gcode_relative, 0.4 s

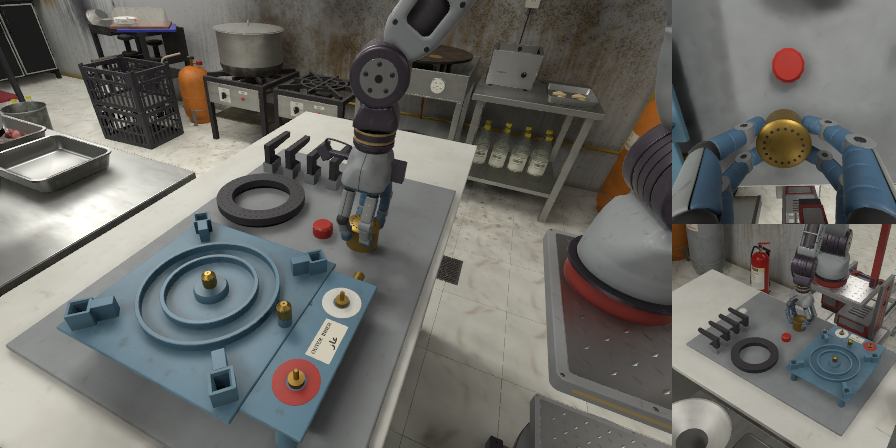R 694 94 57, 0 0 -100, -1 -100 0, 39, tips 19 -27 146, 18 27 146, -18 27 146, -18 -27 146. Base. Camera 553 557 417, 31 -74 -59, -91 -41 4

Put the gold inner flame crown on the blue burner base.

G91 G1 X31.0 Y53.6 Z61.1 A0.0 B0.0 C0.0 S23.6
